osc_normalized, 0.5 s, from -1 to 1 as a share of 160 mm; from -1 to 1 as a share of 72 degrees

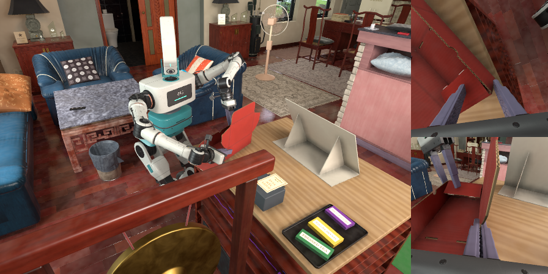R 604 -99 910, 0 93 -37, 100 -1 -3, 2. L 483 90 926, 32 -5 -95, -77 57 -29, 64. Base. Camera 1247 -995 1680, -57 63 -53, 74 67 0

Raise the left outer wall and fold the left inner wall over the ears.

[0.000, 0.000, 0.000, 0.000, 0.000, 0.000, 1.00, -0.011, 0.015, -0.072, 0.168, 0.150, 0.002, 0.27, 0.000, 0.000, 0.000]
